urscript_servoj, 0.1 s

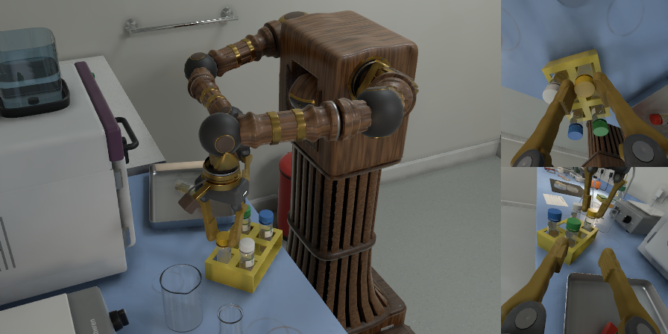R joints 81 -1 88 88 12 23 70, 462 287 97, 36 92 -17, 93 -37 0, 44. L joints 120 50 57 64 -70 -90 -129, 544 453 100, 0 1 -100, 67 -74 0, 26. Torso joints 336. Camera 833 1235 763, -34 -78 -53, -92 40 1
servoj([1.4158, -0.0222, 1.5407, 1.5382, 0.2171, 0.3943, 1.2201]) # right
rq_move(142) # right
servoj([2.0950, 0.8704, 1.0024, 1.1146, -1.2184, -1.5657, -2.2596]) # left
rq_move(189) # left
set_torso([0.336])

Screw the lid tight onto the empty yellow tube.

servoj([1.4149, -0.0222, 1.5406, 1.5376, 0.2169, 0.3932, 1.2198]) # right
servoj([2.1123, 0.9054, 0.9701, 1.0799, -1.2179, -1.5712, -2.1244]) # left
rq_move(252) # left
